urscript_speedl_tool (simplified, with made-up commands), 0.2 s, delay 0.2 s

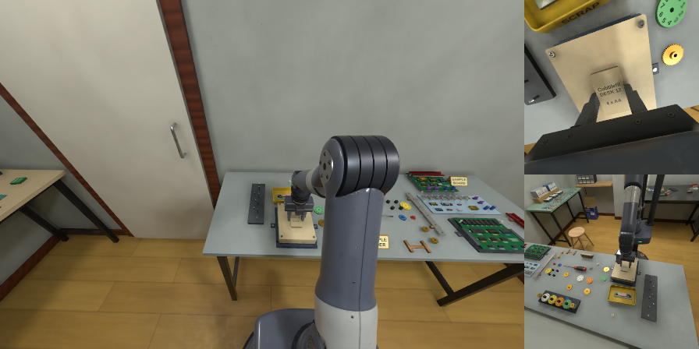R 148 638 465, 1 100 1, 100 -1 -3, 47. Base. Camera 1504, 0 64 77, 100 0 0

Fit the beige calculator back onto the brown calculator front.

speedl(in_tool([-0.001, 0.003, 0.002, 0.01, 0.00, 0.00]), a=5)
rq_move(108)
set_base([0.000, 0.000, 0.00])
